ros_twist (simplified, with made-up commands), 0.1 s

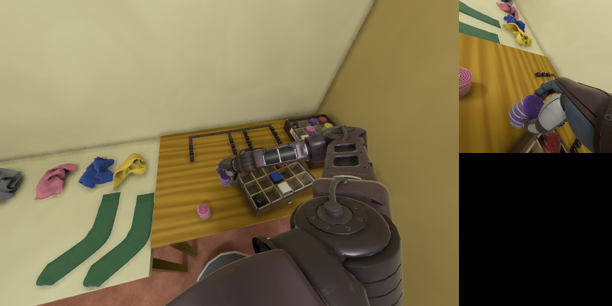R 420 -207 958, -1 1 -100, 95 31 -1, 37, tips 13 14 104, 20 64 105, 5 63 105, -8 34 54, -18 33 49. Base. Camera 115 -43 1546, 54 -32 -78, -52 -85 0

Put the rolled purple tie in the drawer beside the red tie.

twist: {linear: {x: 0.006, y: -0.095, z: -0.002}, angular: {x: 0.01, y: 0.01, z: -1.43}}
gripper: {position: 0.036}
thumb: {thumb_x: 0.000, thumb_y: 0.000, thumb_z: 0.000}
index: {index_x: 0.000, index_y: 0.000, index_z: 0.000}
middle: {middle_x: 0.000, middle_y: 0.000, middle_z: 0.000}
ring: {ring_x: 0.000, ring_y: 0.000, ring_z: 0.000}
little: {little_x: 0.000, little_y: 0.000, little_z: 0.000}
cmd_vel: {linear: {x: 0.000, y: 0.000}, angular: {z: 0.00}}
